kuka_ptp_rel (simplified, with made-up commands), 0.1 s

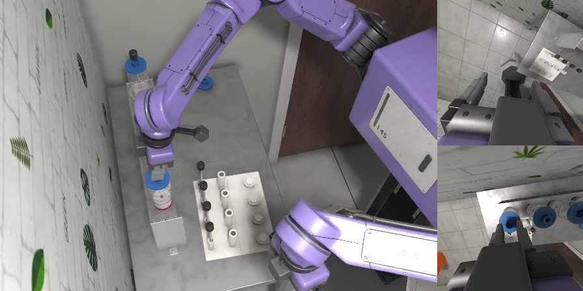R joints 131 26 41 78 -29 -83 67, 611 -213 1099, 14 -3 -99, -19 -98 1, 29. L joints 147 26 46 93 -11 -97 72, 494 143 1184, 0 0 -100, 0 -100 0, 94. Torso joints 793. Base. Camera 719 317 2020, -24 -48 -85, -90 44 0

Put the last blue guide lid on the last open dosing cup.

R: PTP_REL {A1 1.91, A2 1.74, A3 -1.35, A4 3.37, A5 -0.81, A6 1.60, A7 2.03}
R: GRIP(34.0)
L: PTP_REL {A1 -0.03, A2 -0.10, A3 0.02, A4 -0.07, A5 0.03, A6 -0.01, A7 0.03}
